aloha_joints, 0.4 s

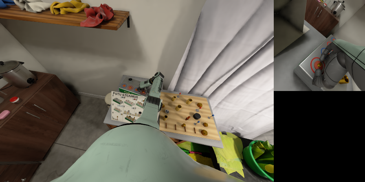R joints 22 45 39 37 -91 -101, 692 -98 854, 0 0 -100, 22 98 0, 18, tips 21 30 129, 23 81 131, 8 53 79, -13 50 70. Torso joints 694. Base. Camera 104 28 1668, 60 -6 -80, -7 -100 2
[0.383, 0.791, 0.673, 0.653, -1.587, -1.764, 0.16, 0.021, 0.030, 0.129, 0.023, 0.081, 0.131, 0.008, 0.053, 0.079, -0.013, 0.050, 0.070, 0.694, 0.000, 0.000, 0.000]

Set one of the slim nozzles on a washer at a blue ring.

[0.404, 0.749, 0.842, 0.665, -1.686, -1.684, 0.22, 0.022, 0.026, 0.129, 0.022, 0.087, 0.131, 0.008, 0.053, 0.089, -0.013, 0.048, 0.079, 0.694, 0.000, 0.000, 0.000]
